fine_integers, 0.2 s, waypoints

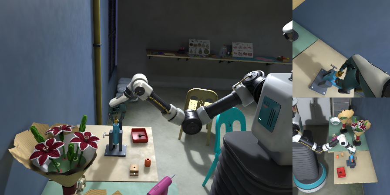R 628 -296 195, -1 0 -100, 99 -10 -1, 12, tips 16 28 124, 15 67 126, 7 43 68, -10 40 62, -21 39 57. Base. Camera 602 582 697, -12 -91 -39, -99 10 7
62752,-29600,19529,-23330,-21028,113,1186,1571,2813,12431,1468,6652,12585,676,4346,6840,-956,3957,6245,-2114,3931,5698,0,0,0

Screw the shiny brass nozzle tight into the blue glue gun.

62804,-29554,19630,-16633,-26648,102,1108,1566,2834,12429,1462,6573,12508,676,4246,7240,-983,3915,6446,-2064,3892,5911,4,-8,0
